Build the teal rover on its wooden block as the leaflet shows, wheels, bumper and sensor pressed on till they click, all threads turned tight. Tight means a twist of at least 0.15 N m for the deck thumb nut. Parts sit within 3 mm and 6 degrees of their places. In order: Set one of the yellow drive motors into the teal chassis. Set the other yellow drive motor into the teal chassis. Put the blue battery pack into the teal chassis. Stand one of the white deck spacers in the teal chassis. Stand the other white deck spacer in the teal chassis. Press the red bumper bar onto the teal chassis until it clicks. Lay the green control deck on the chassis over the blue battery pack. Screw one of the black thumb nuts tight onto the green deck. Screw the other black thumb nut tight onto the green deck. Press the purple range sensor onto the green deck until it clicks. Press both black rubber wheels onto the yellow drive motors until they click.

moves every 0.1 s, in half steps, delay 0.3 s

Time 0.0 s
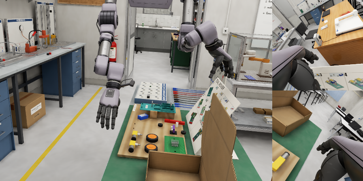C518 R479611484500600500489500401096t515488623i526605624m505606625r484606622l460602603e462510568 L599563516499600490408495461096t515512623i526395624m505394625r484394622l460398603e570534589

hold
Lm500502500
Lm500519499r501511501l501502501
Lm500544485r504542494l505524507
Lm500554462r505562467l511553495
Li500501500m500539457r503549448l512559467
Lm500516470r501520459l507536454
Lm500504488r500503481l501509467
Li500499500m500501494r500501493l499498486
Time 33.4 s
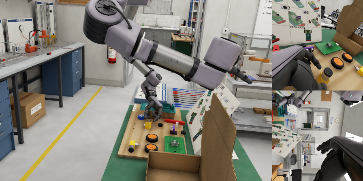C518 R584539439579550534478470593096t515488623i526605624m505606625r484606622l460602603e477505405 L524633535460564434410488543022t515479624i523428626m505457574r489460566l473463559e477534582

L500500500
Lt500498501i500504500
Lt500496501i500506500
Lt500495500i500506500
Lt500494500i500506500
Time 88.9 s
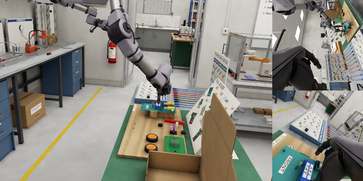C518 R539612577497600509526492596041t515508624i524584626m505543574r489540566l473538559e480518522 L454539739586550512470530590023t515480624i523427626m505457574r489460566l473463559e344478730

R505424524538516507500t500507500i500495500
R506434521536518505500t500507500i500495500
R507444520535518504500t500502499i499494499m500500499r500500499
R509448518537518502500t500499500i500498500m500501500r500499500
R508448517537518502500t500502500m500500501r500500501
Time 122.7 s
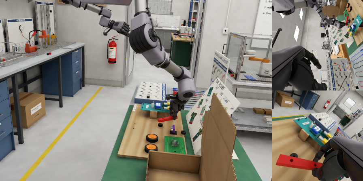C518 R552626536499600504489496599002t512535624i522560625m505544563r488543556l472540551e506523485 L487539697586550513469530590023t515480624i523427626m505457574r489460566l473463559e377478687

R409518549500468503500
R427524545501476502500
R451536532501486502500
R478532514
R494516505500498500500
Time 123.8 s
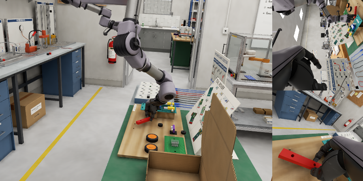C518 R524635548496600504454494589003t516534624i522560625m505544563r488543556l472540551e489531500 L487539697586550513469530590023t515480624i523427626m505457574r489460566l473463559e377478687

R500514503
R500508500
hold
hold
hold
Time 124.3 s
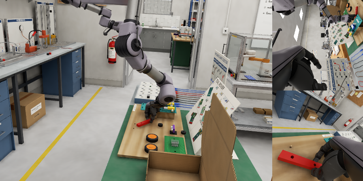C518 R524639548496600504454494589003t515534624i522560625m505544563r488543556l472540551e491533502 L487539697586550513469530590023t515480624i523427626m505457574r489460566l473463559e377478687

R500500500t505521492i498480491
Rt502507498i500493498
Rt500499500i500501500
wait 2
Rt500499500i500500499
Rt500497500i500502500
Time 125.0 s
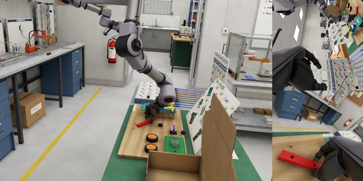C518 R524639548496600504454494589006t514532624i522562625m505544563r488543556l472540551e491533502 L487539697586550513469530590023t515480624i523427626m505457574r489460566l473463559e377478687

Rt500496500i500504500
Rm500500501
Rt501497500m500499505r500498504l500498504
Rt501499500i500500501m500498507r500497506l501497505
Rm500499507r500497507l501498506
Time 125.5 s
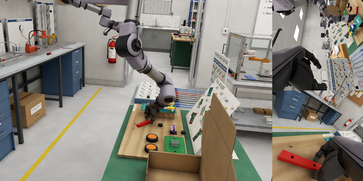C518 R524639548496600504454494589010t514529624i522564625m505544563r488543556l472540551e491533502 L487539697586550513469530590023t515480624i523427626m505457574r489460566l473463559e377478687

Rm500500506r500499506l500499504
Rl500500503
hold
Rr500500501
Lt499503501i500496501m500500504
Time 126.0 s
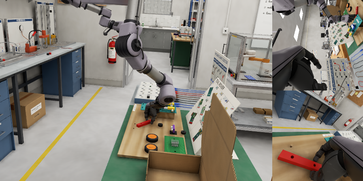C518 R524639548496600504454494589012t515527624i522565626m505543573r489540564l473537558e491533502 L487539697586550513469530590023t515480624i523427626m505457574r489460566l473463559e377478687

Lt499513502i501485502m500496522
Lt500524500i502476500m500475542
Lt500527498i502477498m500451542
Lt500520497i502483496m500444525
Li501491498m500465507
Lm500483500
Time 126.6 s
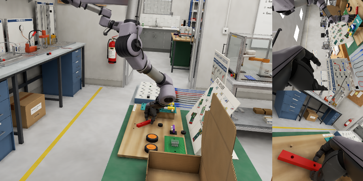C518 R524639548496600504454494589012t515527624i522565626m505543574r489540566l473538559e491533502 L487539697586550513469530590058t515498626i525407627m505443610r489460566l473463559e377478687

Lm500494500
hold
hold
hold
hold
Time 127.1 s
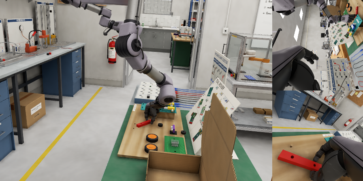C518 R524639548496600504454494589012t515527624i522565626m505543574r489540566l473538559e491533502 L487539697586550513469530590096t515512623i526394624m505395625r489460566l473463559e377478687

hold
R500482500 L497516512502496506500t500495501i500503501m500501500
R503460500 L492534526505490514500t500491501i499507501m500504500
R514438502502502496500 L486550541508482521500t500489501i499509501m500507500
R528424511505506494500 L483558553511476524500t500490500i499510500m500510500
R542418519510510490500 L483554563512472523500t500490500i499510500m500511500
R551414524513510488500 L482550569513470520500t500490500i499510500m500511500
R554414525512510486500 L481540572513468518500t500489500i499510500m500510500
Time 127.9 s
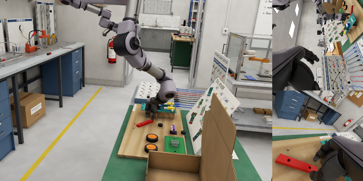C518 R527629548498600505455495589012t515527624i522565626m505543574r489540566l473538559e488529495 L485547704578558522458522588085t515502624i525404626m505399625r489460566l473463559e377481685

R555416526512512486500 L484530575515466514500t500489500i499510500m500510500
R555414526515512486500 L485518576518464507500t500489500i499510500m500510500
R556414525515512486500 L487508575518464501500t500490500i499510500m500511500
R556414525514512485500 L490494573520466497500t500491500i499511500m500511500
R556414528514512485500 L493482568520468493500t500492500i499506500m500511500
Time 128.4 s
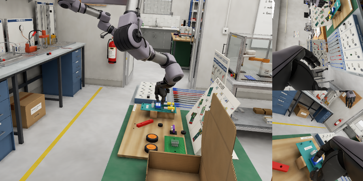C518 R540607555510598515463490592012t515527624i522565626m505543574r489540566l473538559e493520482 L479558724559565549433504575052t515485624i523420626m505417625r489460566l473463559e376488681

R555416526512510486500 L496472558519472486500t500498500i500505500m500505500
R556414525514510485500 L500464550518474481500t500497500m500505500
R555416526514512485500 L504456539519480478500i500504499m500502499
R555414526514512485500 L509448526518484474500t501500500i500501500m500501500
R556414528514512485500 L514444515518490471500t500499500m500501500e498532471
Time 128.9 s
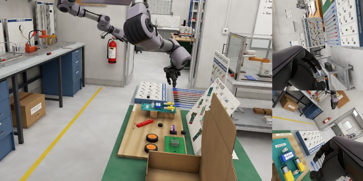C518 R555584562524594524470484594012t515527624i522565626m505543574r489540566l473538559e505510471 L477554742545552572416499554028t515475624i522432626m505431625r489460566l473463559e376494677

R556416525512512486500 L517442500517496472500i500499500e502538469
R556416525514512485500 L522440486516502471500e501532472
R556414528514512485500 L526440471514508469500e501528474
R553418527512512483500 L526444458512514473500e502528473
R554420525512510483500 L528448444511520474500e503528470
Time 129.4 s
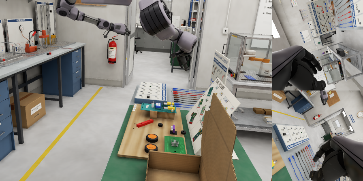C518 R569564568537588530477477595012t515527624i522565626m505543574r489540566l473538559e516502466 L480541747547533582412511546024t515473624i522434626m505434625r489460566l473463559e375499672

R544432519510510487500 L529454428509526478500
R534450515508508491500 L530464417506530481500
R519474508 L527474410505534486500
R508492501502502496500 L527484400503536490500
R502500499 L523498395500538497500
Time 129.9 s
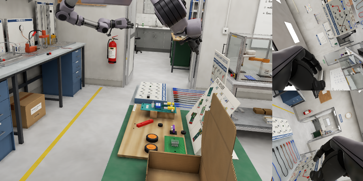C518 R583541576551579535483469594012t515527624i522565626m505543574r489540566l473538559e528495465 L489526732565511575425526561024t515473624i522434625m505434625r489460566l473463559e376507664

L517508397498538504500
L514518399497538510500
L511528399497538512500
L505536401495538516500
L502542406494536519500
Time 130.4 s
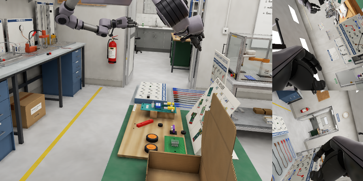C518 R585539576553577536484468593012t515527624i522565626m505543574r489540566l473538559e528495466 L495524706585509552448528581024t515473624i522434625m505434625r489460566l473463559e377512657

L497550412495532524500
L492554416495530526500
L487558422496528531500
L483560428495524534500
L479560436495522534500
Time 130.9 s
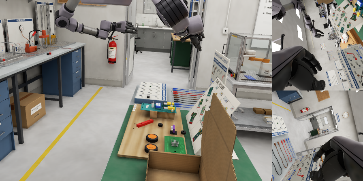C518 R585539576553577536484468593012t515527624i522565626m505543574r489540566l473538559e528495466 L497534682594523527468524592024t515473624i522434625m505434625r489460566l473463559e378516652

L476564438495520536500
L473564445496518538500
L470564450498514537500
L466562455499512538500
L464560459499510538500
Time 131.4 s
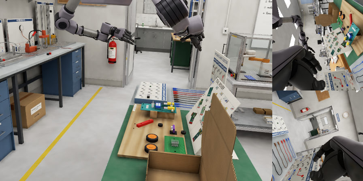C518 R585539576553577536484468593012t515527624i522565626m505543574r489540566l473538559e528495466 L491553661585553506481520596024t515473624i522434625m505434625r489460566l473463559e380520647

L464558465499508538500
L463554470499506538500
L466544478500504533500
L476532485501502524500
L487518492501502514500
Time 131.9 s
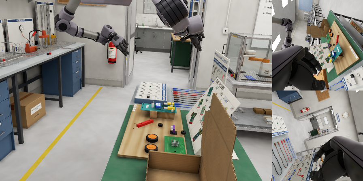C518 R585539576553577536484468593012t515527624i522565626m505543574r489540566l473538559e528495466 L481570650563578499484515597024t515473624i522434625m505434625r489460566l473463559e381522642

L496506498
hold
hold
hold
B500496506
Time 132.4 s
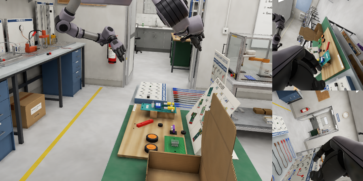C518 R585539576553577536484468593012t515527624i522565626m505543574r489540566l473538559e528495466 L476576647550586498483512598024t515473624i522434625m505434625r489460566l473463559e382523641

B499488516
B498477529
B498467540
B498459550
B498452558
B498446566
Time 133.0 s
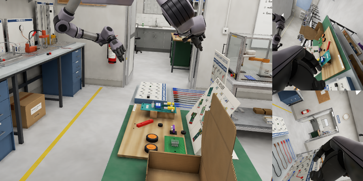C518 R587539578552577538480468593012t515527624i522565626m505543574r489540566l473538559e536495465 L476576645550586500479512597024t515473624i522434625m505434625r489460566l473463559e381523634

B499441572
L500500500 B499437577
B499434581
B499433583
B500435581
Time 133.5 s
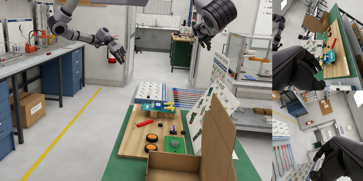C518 R600539586542577548460468586012t515527624i522565626m505543574r489540566l473538559e574495465 L477576627549586511458512590024t515473624i522434625m505434625r489460566l473463559e387523596

B500436579
B499440573
B498445567
B498452560
B498460550
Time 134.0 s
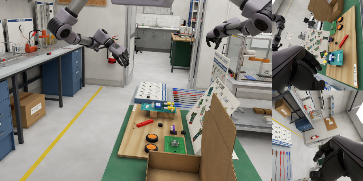C518 R613539601527577558437468571012t515527624i522565626m505543574r489540566l473538559e624495478 L484576604544586525434512574024t515473624i522434625m505434625r489460566l473463559e406523549

B499468540
B499476529
B499486517
hold
hold
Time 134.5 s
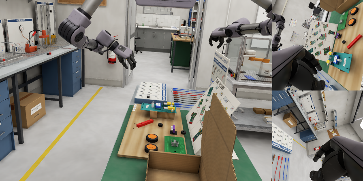C518 R620539615513577563423468556012t515527624i522565626m505543574r489540566l473538559e658495497 L493576590538586534420512558024t515473624i522434625m505434625r489460566l473463559e430523519

hold
hold
hold
L509514488498502504500
L518532474495504506500
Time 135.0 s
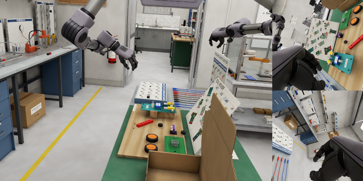C518 R621539616512577563422468554012t515527624i522565626m505543574r489540566l473538559e659495498 L494576589537586534419512557024t515473624i522434625m505434625r489460566l473463559e431523517

L530550460490506510500
L533562450488510514500
L537568447486510515500
L539572443485510516500
L539572443485510516500
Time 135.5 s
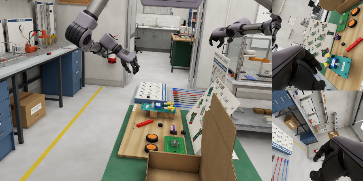C518 R621539616512577563422468554012t515527624i522565626m505543574r489540566l473538559e659495498 L498584583533590529420510559024t515473624i522434625m505434625r489460566l473463559e441528513

L541570444488512517500
L541572442488512517500
L541570444486510515500
L538570444486510515500
L541572444485510516500
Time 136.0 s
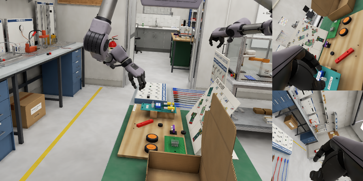C518 R621539616512577563422468554012t515527624i522565626m505543574r489540566l473538559e659495498 L508603567521596516425506566024t515473624i522434625m505434625r489460566l473463559e462533508

L539570443485510516500
L539566448486510515500
L532554456490508513500
L523540468494506509500
L511522482496504505500
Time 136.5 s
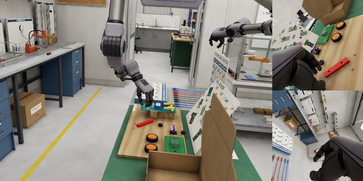C518 R621539616512577563422468554012t515527624i522565626m505543574r489540566l473538559e659495498 L518622552508600502431504572024t515473624i522434625m505434625r489460566l473463559e479535508

hold
hold
hold
hold
hold
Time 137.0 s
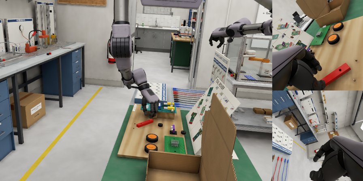C518 R621539616512577563422468554012t515527624i522565626m505543574r489540566l473538559e659495498 L522629546502600497434504575024t515473624i522434625m505434625r489460566l473463559e484535510

L490512490
L481524482
L480534480
L485538486
L492534493
L498524497
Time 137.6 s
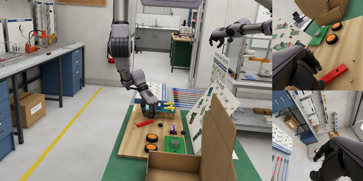C518 R621539616512577563422468554012t515527624i522565626m505543574r489540566l473538559e660495498 L519633543502600497433504575024t515473624i522434625m505434625r489460566l473463559e482535510

L502514499
hold
hold
Lt500498500i500501500m500501500
Lt500495500i500505500m500505500
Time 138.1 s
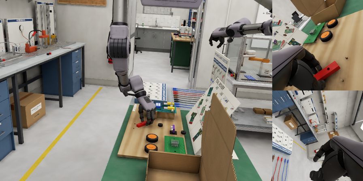C518 R621539616512577563422468554012t515527624i522565626m505543574r489540566l473538559e659495498 L518639542502600497433504575024t515473624i522434625m505434625r489460566l473463559e481537513

hold
Lt500495500i500505500m500505500
Lt500495500i500505500m500505500
Lt500499500i500501500m500501500
L500502500t502486496i500506498m500505497r500500499l500500499
Lt503473489i499512495m500511494r500500497l500500498
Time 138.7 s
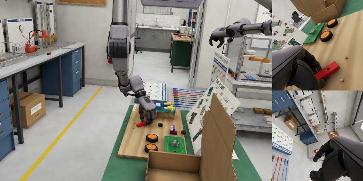C518 R621539616512577563422468554012t515527624i522565626m505543574r489540566l473538559e659495498 L518639542502600497433503575016t515469625i522439626m505439626r489460566l473463559e481537513

Lt505465483i499517493m500516492l500500497
Lr500500497
Li499518493m500517492r500500497l500500498
Lt504467485l500500498
Lr500500497l500500498
R499502498t500502500i500497500 L500498500
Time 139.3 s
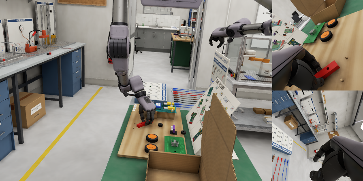C518 R621539616512577563422468554012t515527624i522565626m505543574r489540566l473538559e660495498 L518639542502600497433504575012t515466624i522440625m505440625r489460562l473463556e481537513

R487518492498502504500t500505500i499493500 L500484500r500499497l500499498
R471538484499504508500t500505500 L500464503
R450558473498504514500t500505500i499493499 L497442510500494500500
R439570469498506517500t500505500 L497428522500488500500r500499499l500499498
R431578465496506521500t500504500 L496422538500478500500
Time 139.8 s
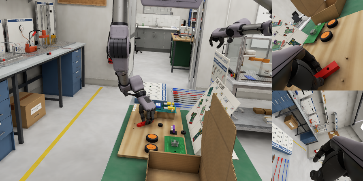C518 R619541615511577562424467555007t515530624i522561626m505543574r489540566l473538559e652504494 L518637542502600497433504574012t514466624i522440625m505440625r488459557l473462553e481536511

R429582466496506521500t500503499i499496499 L493426553500470500500
R431582465496506521500t501509497i499490497m500500498r500501498l500500498 L494438562499464498500r500499499l500499499
R434580465497506520500t500501500i500499500m500500501r500501500l500500501 L494454562499464498500
R432582463496506521500t501505499i500497499m500500499r500500499l500500499 L495466564499464498500
R432582463496506521500t500498501i501505501m500500501r500500501l500500501 L496478561499464498500
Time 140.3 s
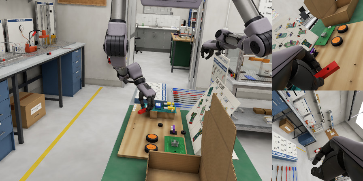C518 R602561606502580560433456560000t515537624i521553625m505543574r489540566l473538559e616523483 L517619551503600498421503562012t514466624i522440625m505440625r488458556l472461551e476534505

R434580465497506520500 L494492562500464500500
R434580465496506518500r500500501 L493506560500464500500
R432582463494506519500 L493522560500466500500
R432582463496506521500 L495534556502468499500
R432582463496506521500 L497542540502476499500
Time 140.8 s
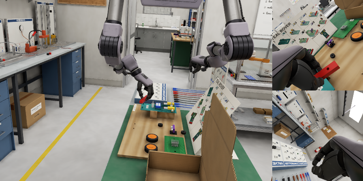C518 R584582597492580559446447565000t515538624i521555625m505543574r489540566l473538559e593525479 L515612567504600498406504533012t514466624i522440625m505440625r488457555l472460550e471536511

R435582464496506521500 L497544520500488500500
R435582464496504521500 L498528507
R440582467497504520500 L501510502
R454576475498504514500
R474564485499502508500
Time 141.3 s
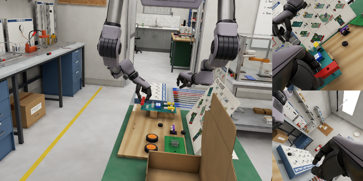C518 R565603588481580557460441570000t515537624i521556625m505543574r489540566l473538559e584527483 L514622577505600498401505513012t514466624i522440625m505440625r488457555l472460550e470538519

R491548492
R500532497
R502516499
L500500500500498500500
hold
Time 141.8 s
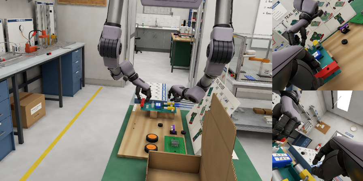C518 R556619583475579557468438572000t515537624i521556625m505543574r489540566l473538559e585532492 L514622577504600499401505513012t514466624i522440625m505440625r488457555l472460550e470538519

hold
R500502500t499497501 L502504499500500497500
L502508499502500496500
Rt499496501 L502506499
R500502500
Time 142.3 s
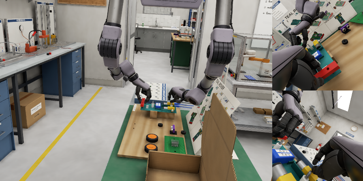C518 R557620583475579556467438572000t515539624i521556625m505543574r489540566l473538559e585533492 L514622577505600499401505512012t514466624i522440625m505440625r488457555l472460550e470538519

Rt499495501
Rt499495502
Rt499494502
L500504500500498500500
Rt499493501 L500508500
L500512500t506467485i498519492m500517491
Rt499492502 L500514500
